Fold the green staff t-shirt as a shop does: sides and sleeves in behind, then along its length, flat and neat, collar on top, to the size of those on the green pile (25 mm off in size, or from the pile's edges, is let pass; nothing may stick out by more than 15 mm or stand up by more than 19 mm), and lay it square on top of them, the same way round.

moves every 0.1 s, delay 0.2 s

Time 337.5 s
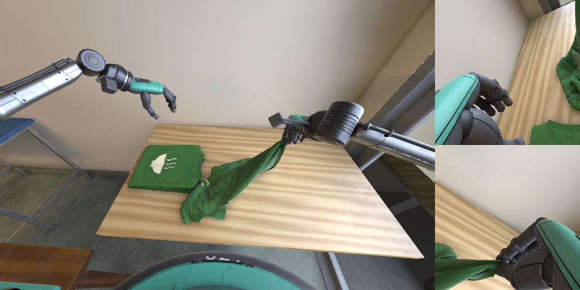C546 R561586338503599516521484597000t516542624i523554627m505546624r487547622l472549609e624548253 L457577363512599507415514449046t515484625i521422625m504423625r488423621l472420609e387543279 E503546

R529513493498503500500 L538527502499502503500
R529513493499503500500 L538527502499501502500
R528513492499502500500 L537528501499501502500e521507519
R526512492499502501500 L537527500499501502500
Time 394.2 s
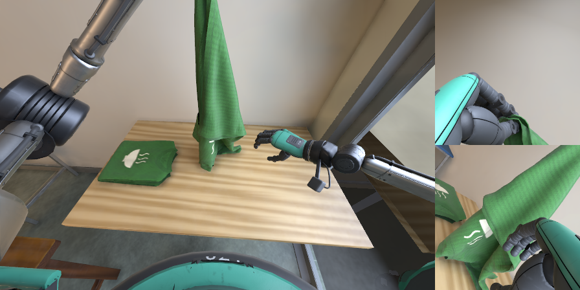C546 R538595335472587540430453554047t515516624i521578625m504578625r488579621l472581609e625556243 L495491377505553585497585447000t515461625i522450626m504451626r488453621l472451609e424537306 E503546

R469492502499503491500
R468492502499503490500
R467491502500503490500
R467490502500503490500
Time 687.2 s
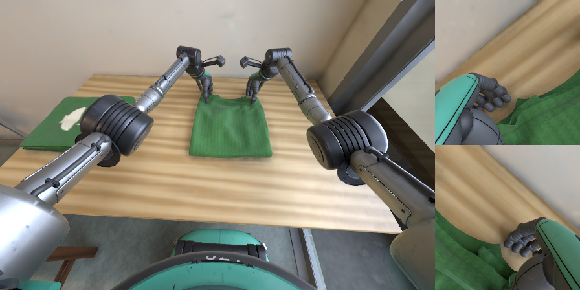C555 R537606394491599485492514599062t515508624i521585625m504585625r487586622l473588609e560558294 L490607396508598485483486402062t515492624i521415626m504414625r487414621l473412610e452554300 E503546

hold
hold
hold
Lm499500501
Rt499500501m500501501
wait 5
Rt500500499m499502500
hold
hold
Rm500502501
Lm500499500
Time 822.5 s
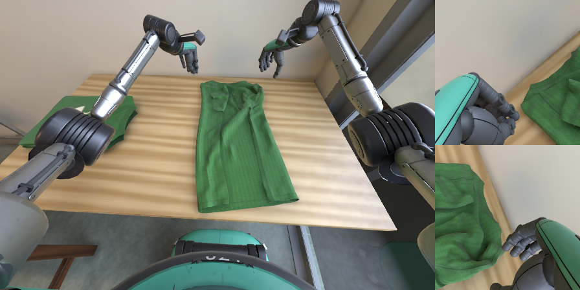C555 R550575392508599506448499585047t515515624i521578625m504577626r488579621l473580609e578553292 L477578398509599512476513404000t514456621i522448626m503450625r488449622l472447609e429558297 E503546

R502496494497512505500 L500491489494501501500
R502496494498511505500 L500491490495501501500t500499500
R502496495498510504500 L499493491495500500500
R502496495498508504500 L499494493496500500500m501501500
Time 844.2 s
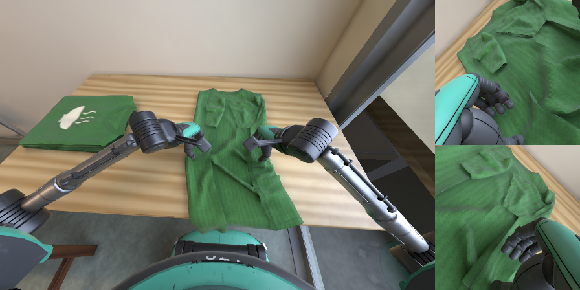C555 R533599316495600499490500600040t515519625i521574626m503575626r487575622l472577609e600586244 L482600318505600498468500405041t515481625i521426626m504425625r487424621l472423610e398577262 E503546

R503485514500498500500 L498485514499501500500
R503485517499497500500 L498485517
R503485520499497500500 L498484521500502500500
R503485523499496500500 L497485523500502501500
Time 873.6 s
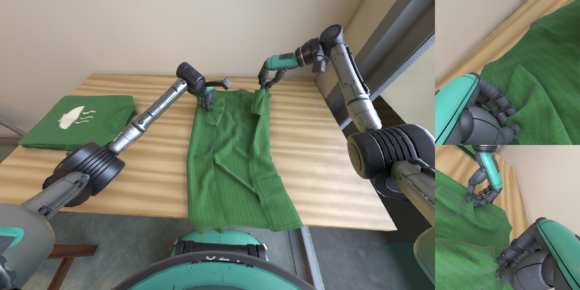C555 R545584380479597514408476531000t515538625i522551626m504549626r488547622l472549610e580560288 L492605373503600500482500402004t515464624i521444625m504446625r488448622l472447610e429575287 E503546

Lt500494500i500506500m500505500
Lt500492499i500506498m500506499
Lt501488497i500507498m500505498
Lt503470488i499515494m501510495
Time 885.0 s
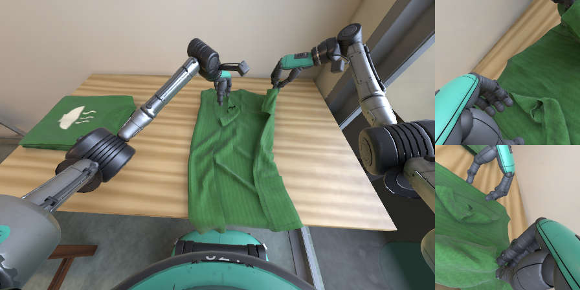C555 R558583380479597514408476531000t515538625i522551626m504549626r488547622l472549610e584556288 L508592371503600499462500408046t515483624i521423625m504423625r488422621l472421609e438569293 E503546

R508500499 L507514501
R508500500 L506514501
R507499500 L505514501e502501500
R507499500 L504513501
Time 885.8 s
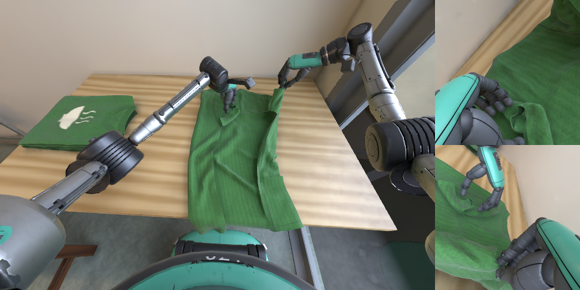C555 R564583380479597514408476531000t515538625i522551626m504549626r488547622l472549610e585554289 L513603372503600499462500407046t515483624i521423625m504423625r488422621l472421609e442571292 E503546

R501500500
hold
hold
hold
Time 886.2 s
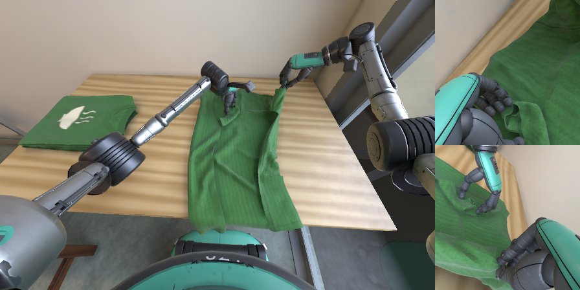C555 R565583380479597514408476531000t515538625i522551626m504549626r488547622l472549610e585554289 L514605372503600499462500407046t515483624i521423625m504423625r488422621l472421609e442572292 E503546

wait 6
L499499499501500500500t500495500i500504500m500504500r500504500l500505500
L499498499503500499500t500494500i500505500m500505500r500505500l500506500
L499498499503500499500i500505500m500505500r500505500l500506500
L499498499503500499500t500496500i500505500m500505500r500505500l500506500
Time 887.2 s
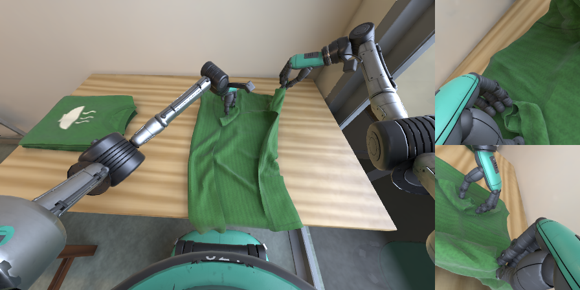C555 R565583380479597514408476531000t515538625i522551626m504549626r488547622l472549610e585554289 L513605372504600501462502407039t515480624i521426625m504426625r488425622l472425609e441572291 E503546

L499499499502500499500t500496500i500505500m500505500r500505500l500506500
L500499499i500505500m500505500r500505500l500505500
Lt500496500i500505500m500505500r500505500l500505500
Lt500496500i500505500m500505500r500505500l500505500
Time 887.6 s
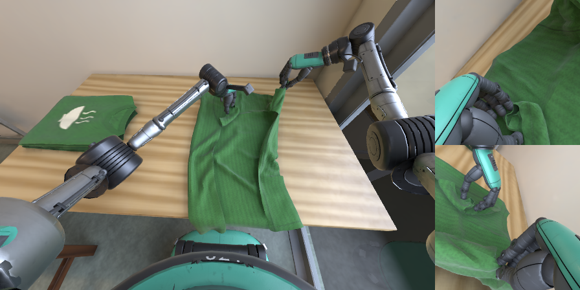C555 R565583380479597514408476531000t515538625i522551626m504549626r488547622l472549610e585554289 L513604372505600503462505408028t515475624i521432625m504432625r488432622l472432609e440573290 E503546

Lt500496500i500505500m500505500r500505500l500505500
Lt500495500i500505500m500505500r500505500l501505500
Lt500495500i500505500m500505500r500505500l501505500
Lt499495500i500506500m500505500r500505500l500505500
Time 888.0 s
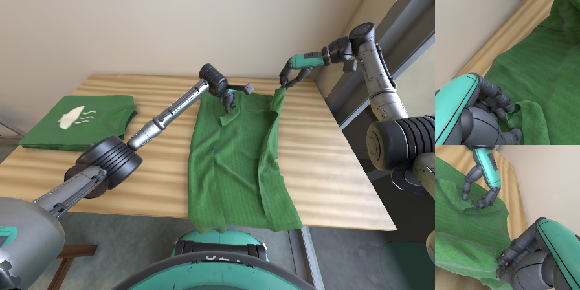C555 R565583380479597514408476531000t515538625i522551626m504549626r488547622l472549610e585554289 L513604372505600503462505408018t516471624i521438626m504438625r488438622l472438609e440573290 E503546

Lt499495500i500506500m500505500r500505500l500504500
Lt500495500i500506500m500506500r500505500l500504500
Lt500495500i500506500m500506500r500505500l500505500
Lt500494500i500507500m500506500r500505500l500505500
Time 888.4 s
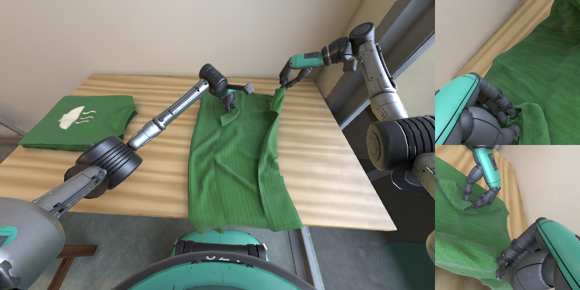C555 R565583380479597514408476531000t515538625i522551626m504549626r488547622l472549610e585554289 L513604372505600503462505408006t515465625i521444626m504444626r488444622l472443609e440573290 E503546

Lt500494500i500507499m500506500r500505500l500505500
Lt500493499i500507498m500506499r500505500l500505500
Lt500492499i500504499m500502499r500505500
Lt502479492i498512495m500505497
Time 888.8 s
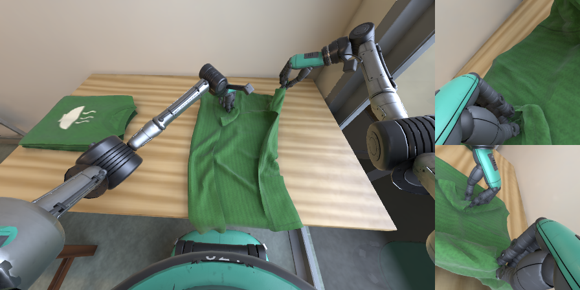C555 R565583380479597514408476531000t515538625i522551626m504549626r488547622l472549610e585554289 L513604372505600503462505408000t515463626i522448626m504451626r488450622l472449609e440573290 E503546

Lt504464483i497521491m501509495
Lt506454473i496528486m501512493
hold
hold
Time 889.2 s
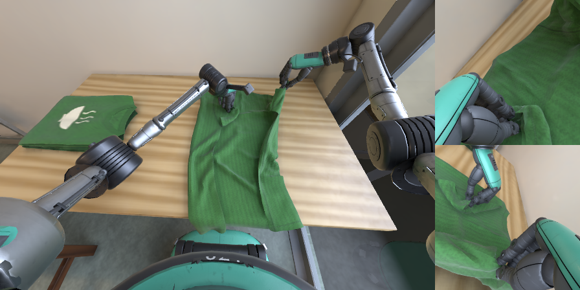C555 R565583380479597514408476531000t515538625i522551626m504549626r488547622l472549610e585554289 L513604372505600503462505408000t515462626i521448626m504454624r488453622l472451609e440573290 E503546

hold
L500497500
L501493500
L502489500
L503488500
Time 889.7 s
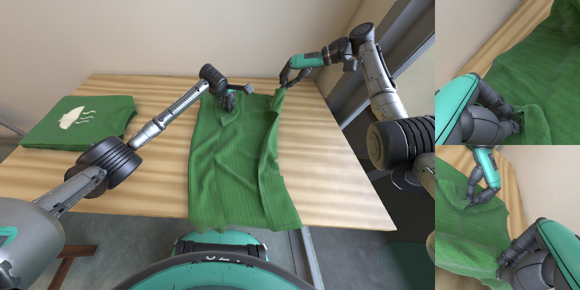C555 R565583380479597514408476531000t515538625i522551626m504549626r488547622l472549610e585554289 L513604372505600503462505408000t516462626i522448626m506454624r488453622l472451609e440573291 E503546

L503487500
L504488500499500500500
L505490500
L506493500499500501500
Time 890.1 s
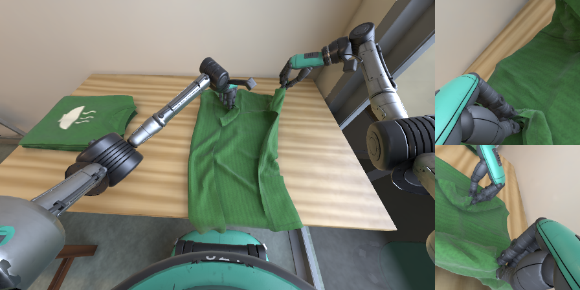C555 R565583380479597514408476531000t515538625i522551626m504549626r488547622l472549610e585554289 L514599372505600503462505408000t516461625i522448626m506454624r488453622l472451609e441571292 E503546

L508496501499500501500
L510499501499501501500
L511501501498501501500
L513501501498502501500
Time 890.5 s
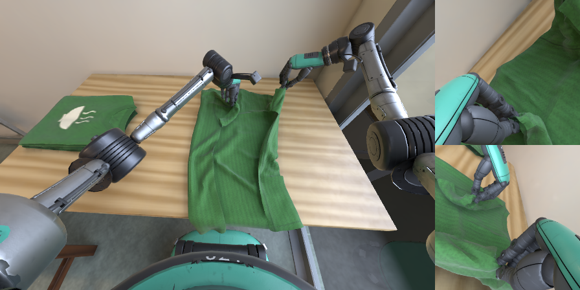C555 R565583380479597514408476531000t515538625i522551626m504549626r488547622l472549610e585554289 L517597372504600502462503408000t516461625i522448626m506454624r488453622l472451609e445569293 E503546

L514501502
L514502502499502500500
L512502502
L510503502500502500500
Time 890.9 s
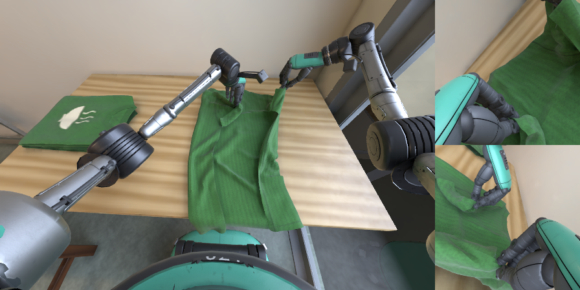C555 R565583380479597514408476531000t515538625i522551626m504549626r488547622l472549610e585554289 L522597373503600499460500408000t516461625i522448626m506454624r488453622l472451609e450567295 E503546

L508505501500502500500
L507507501
L506508501500501500500
L506508501
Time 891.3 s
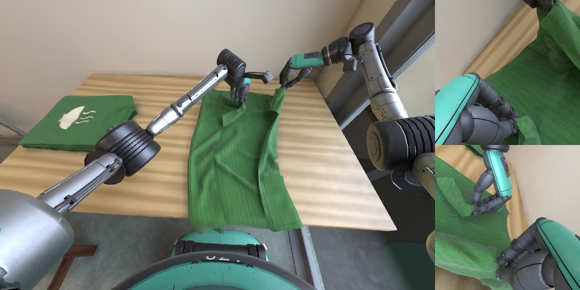C555 R565583380479597514408476531000t515538625i522551626m504549626r488547622l472549610e585554289 L526599373503600498457500410000t516461625i522448626m506454624r488453622l472451609e453566295 E503546

L504507500500501500500
L503506500
L501504500500501500500
hold
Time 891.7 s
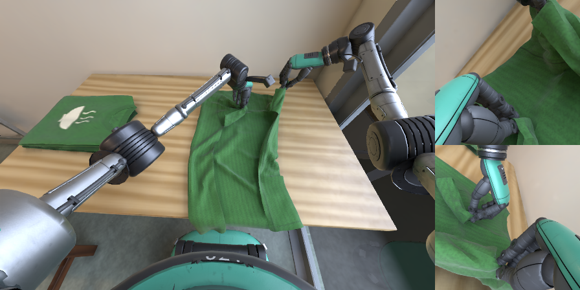C555 R565583380479597514408476531000t515538625i522551626m504549626r488547622l472549610e585554289 L529602374503600498456500410000t516461625i522448626m506454624r488453622l472451609e455566294 E503546

hold
Li496527486r500499500l500499500
L501499500t504467483i497517492m499503497r499495500l499495501
Lt501492495i499498499m499489500r500490500l499487501
Lt499511499i499493498m499482501r499478502l500482500
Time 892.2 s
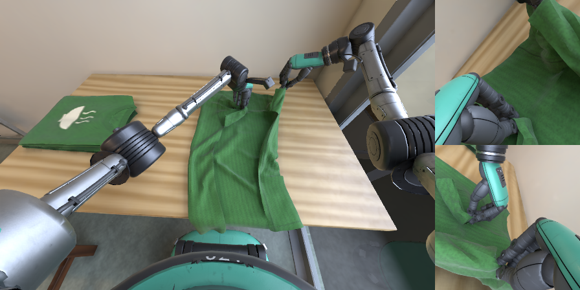C555 R565583380479597514408476531000t515538625i522551626m504549626r488547622l472549610e585554289 L529603374503600498456500410000t516461625i522448626m506454624r488453622l472451609e456566294 E503546

Lt500519501i497485500r500483501l501484500
Lt501521501i497486498m499483501r500490499l501491499
Lt500509501i498491500m499492501l501496499
Lt500501500i499499499m499497500
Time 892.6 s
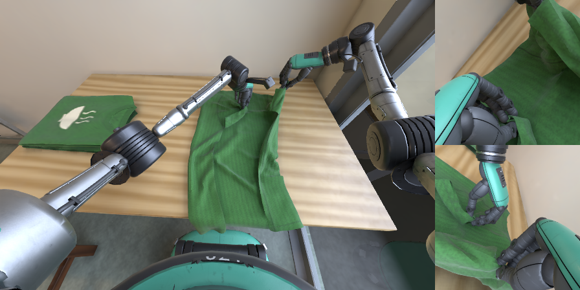C555 R565583380479597514408476531000t515538625i522551626m504549626r488547622l472549610e585554289 L529603374503600498456500410018t515470624i522436626m505437625r487433623l472432610e456566294 E503546

Lm500501500l500499500
L500499500i501502500
L501498500
L501497500
L501497500
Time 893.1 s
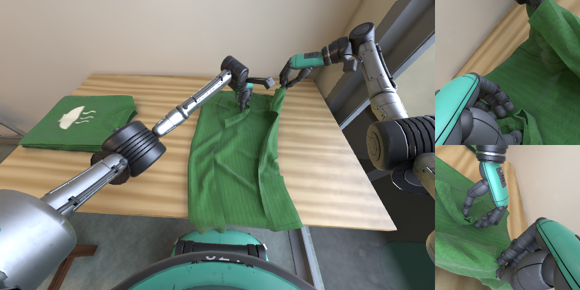C555 R565583380479597514408476531000t515538625i522551626m504549626r488547622l472549610e585554289 L529603374503600498456500410027t515474624i521433625m504432625r487433621l472430609e456566295 E503546

L500496500
L500494500
L500493500
L500492500
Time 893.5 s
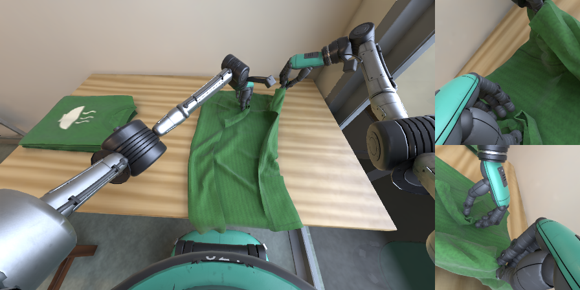C555 R565583380479597514408476531000t515538625i522551626m504549626r488547622l472549610e585554289 L529602374503600498456500410026t515474624i521433625m504432625r487433621l472430609e456565295 E503546

L498490499
L496487499500501500500
L492484499
L490482499500502500500
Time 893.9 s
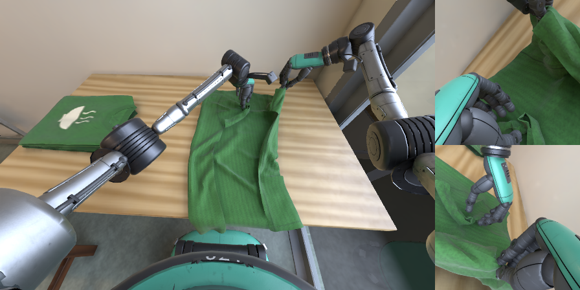C555 R565583380479597514408476531000t515538625i522551626m504549626r488547622l472549610e585554289 L529598374503600498456500410026t515474624i521433625m504432625r487433621l472430609e455564295 E503546

L488485498
L487489497500502500500
L486494497500503500500
L485498498500504500500
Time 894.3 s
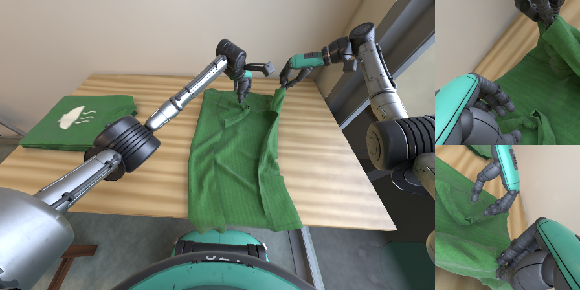C555 R565583380479597514408476531000t515538625i522551626m504549626r488547622l472549610e585554289 L525592374503600499454500411026t515474624i521433625m504432625r487433621l472430609e451564296 E503546

L484501498500504500500e483502499
L483501498500504500500
L482502498500504500500
L482504498499504500500
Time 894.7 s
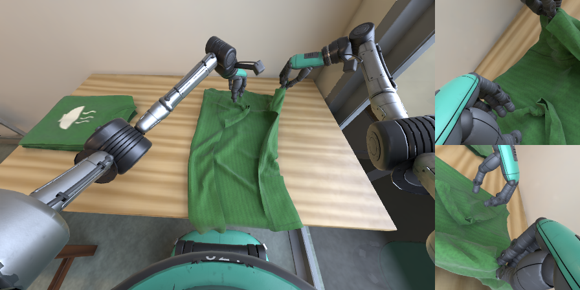C555 R565583380479597514408476531000t515538625i522551626m504549626r488547622l472549610e585554289 L519591373503600499449500414026t515474624i521433625m504432625r487433621l472430609e444565296 E503546

L482506498499504500500
L483506498500504500500
L485506498500504500500
L487506498500504500500
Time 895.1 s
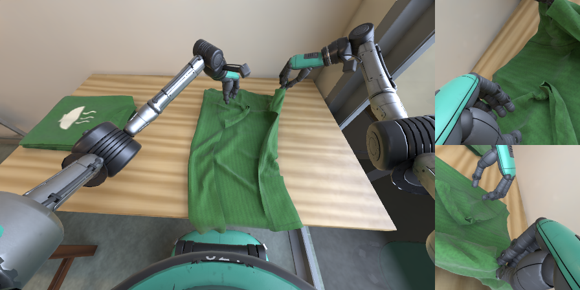C555 R565583380479597514408476531000t515538625i522551626m504549626r488547622l472549610e585554289 L511593372503600498444500417026t515474624i521433625m504432625r487433621l472430609e438568294 E503546

L492503499
hold
hold
hold
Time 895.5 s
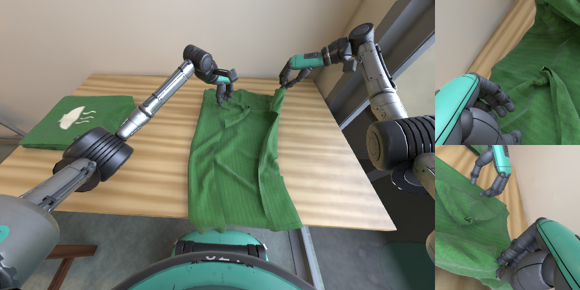C555 R565583380479597514408476531000t515538625i522551626m504549626r488547622l472549610e585554289 L507595372503600498441500420026t515474624i521433625m504432625r487433621l472430609e436569293 E503546

L497500503500497500500t500506500i500494500m500495500r500494500l500495500
L494500507500494500500
L491501510500492500500
L491502511500491500500l500498500
L490503512500489500500
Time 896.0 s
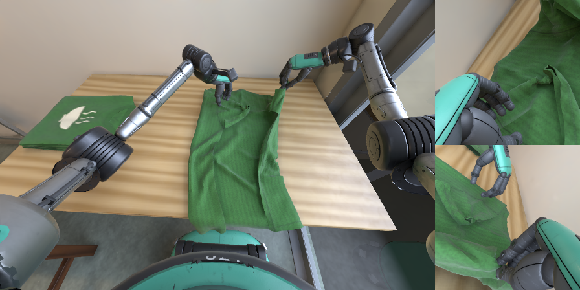C555 R565583380479597514408476531000t515538625i522551626m504549626r488547622l472549610e585554289 L506595373503600498445500416036t515479624i521428625m504428625r487427621l472426609e436568293 E503546

L491504513500488500500
L492505512500488500500
L494506511500489500500
L496507509501489500500
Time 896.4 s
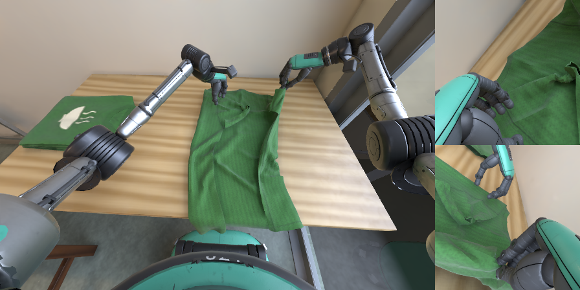C555 R565583380479597514408476531000t515538625i522551626m504549626r488547622l472549610e585554289 L502597379503600498459500409038t515480624i521427625m504427625r487427621l472424609e437568294 E503546

L497509508501490500500
L498512507500491501500
L499514506500492500500
L500514504500493500500
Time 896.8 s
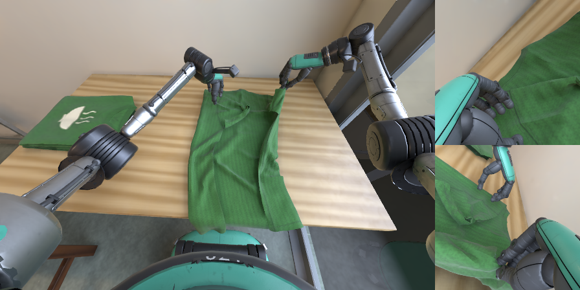C555 R565583380479597514408476531000t515538625i522551626m504549626r488547622l472549610e585554289 L500600383504600499473500404038t515480624i521427625m504427625r487427621l472424609e440568294 E503546

L499513502500494500500
L500507501
hold
L500500500
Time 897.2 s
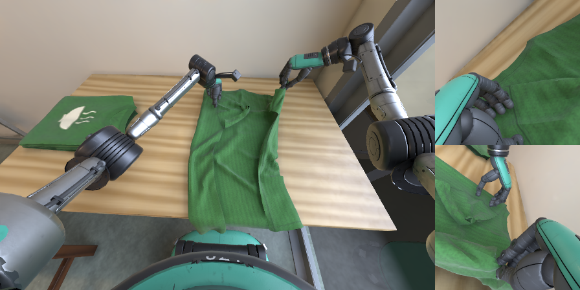C555 R565583380479597514408476531000t515538625i522551626m504549626r488547622l472549610e585554289 L500606384504600499482500402038t515480624i521427625m504427625r487427621l472424609e442569293 E503546

hold
Lt500497500i500502500m500503500r500502500l500503500
L500500500501500500500t500495500i500504500m500505500r500505500l500505500
L500501499502500500500l500505500
Lt500496500i500504500m500505500r500505500l500505500
Lt500497500i500504500m500505500r500505500l500505500
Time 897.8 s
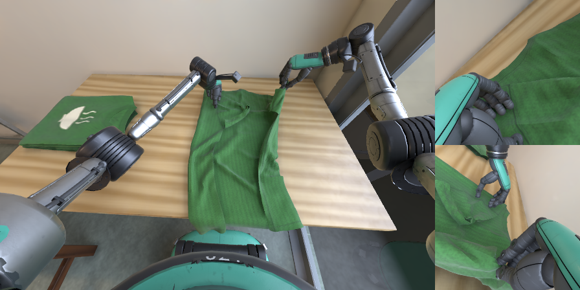C555 R565583380479597514408476531000t515538625i522551626m504549626r488547622l472549610e585554289 L500606384504600500482501402031t515476624i521430625m504431625r487430621l472428609e441569293 E503546

Lt500497500i500504500m500505500l500505500
Lt500497500i500504500m500505500r500505500l500505500
Lt500497500i500504500m500505500r500505500l500505500
Lt500496500i500504500m500505500l500505500
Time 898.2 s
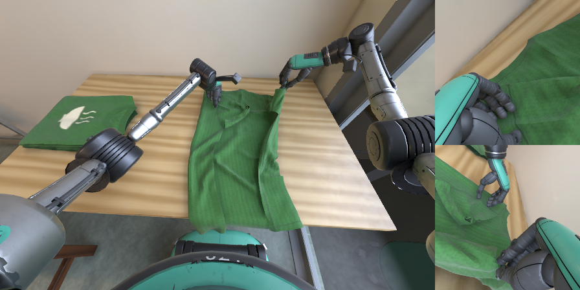C555 R565583380479597514408476531000t515538625i522551626m504549626r488547622l472549610e585554289 L500607384504600501482501402022t515473624i521434625m504436625r487435621l472434609e441570293 E503546

Lt500496500i500504500m500505500r500505500l500505500
Lt500496500i500504500m500505500r500505500l500505500
Lt500496500i500504500m500505500r500505500l500505500
Lt500496500i500504500m500505500r501505500l501505500
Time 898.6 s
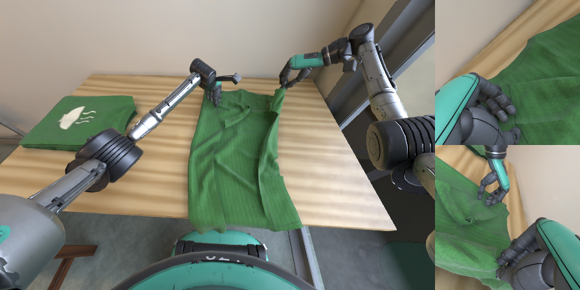C555 R565583380479597514408476531000t515538625i522551626m504549626r488547622l472549610e585554289 L500607384504600501482501402013t515469624i521439625m504443625r487441621l472440609e441570293 E503546

Lt500496500i500504500m500505500r501505500l501506500
Lt500496500i500505500m500505500r500505500l500505500
Lt500495500i500505500m500506500r500505500l500505500
Lt500495500i500505500r500505500
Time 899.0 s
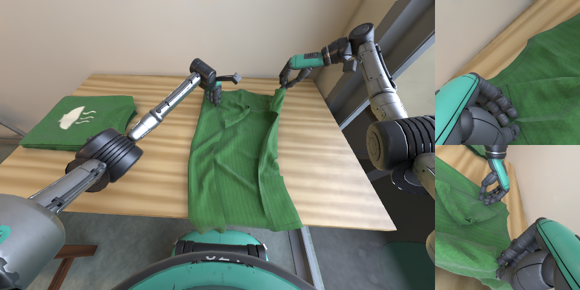C555 R565583380479597514408476531000t515538625i522551626m504549626r488547622l472549610e585554289 L500607384504600501482501402003t515464624i521444625m504448626r488447622l473447609e441570293 E503546

Lt500494500i500505500
Lt500492500i500506499
Lt501488496i499506498m501505497
Lt503472488i498515494m501510495
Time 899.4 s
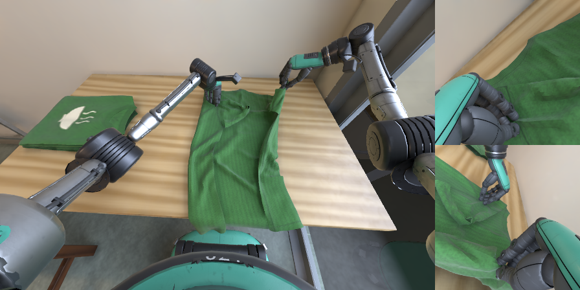C555 R565583380479597514408476531000t515538625i522551626m504549626r488547622l472549610e585554289 L500606384504600501482501402000t515463626i522448626m504451627r488453622l472451609e441570293 E503546

Lt505458476i497522489m501514492
Lt506454473i497525487m502515491
hold
hold
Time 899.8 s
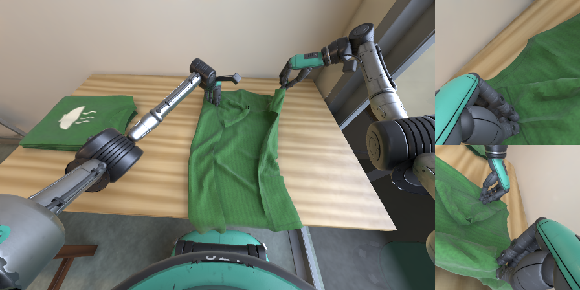C555 R565583380479597514408476531000t515538625i522551626m504549626r488547622l472549610e585554289 L500606384504600501482501402000t515462625i522449626m505451627r488453622l472451609e441570293 E503546

Lm502513492
hold
hold
hold
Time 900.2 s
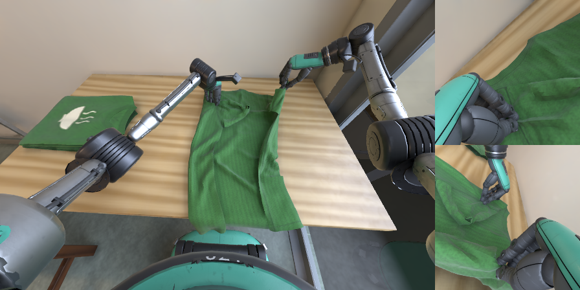C555 R565583380479597514408476531000t515538625i522551626m504549626r488547622l472549610e585554289 L500606384504600501482501402000t515459625i521448626m503452626r488453622l472451609e441570293 E503546

L499497500
L499494500
L498491501
L497491500
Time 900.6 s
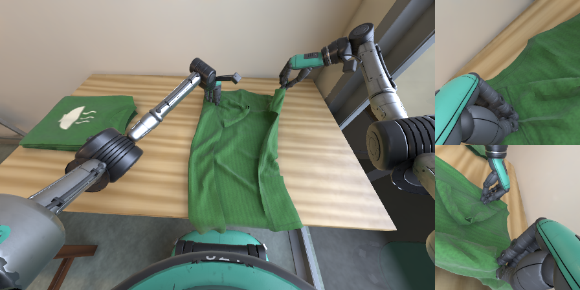C555 R565583380479597514408476531000t515538625i522551626m504549626r488547622l472549610e585554289 L500605384504600501482501402000t515459625i521448626m504452626r488453622l472451609e441569293 E503546

L496493500
L495496500
L494498501500499500500
L494499501
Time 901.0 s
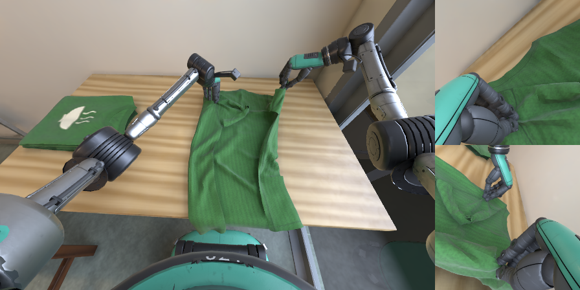C555 R565583380479597514408476531000t515538625i522551626m504549626r488547622l472549610e585554289 L498603384504600501482501402000t515459625i521448626m504452626r488453622l472451609e440569293 E503546

L493500501500498500500
L492501501500497500500
L491502501500497500500
L492503501500497500500
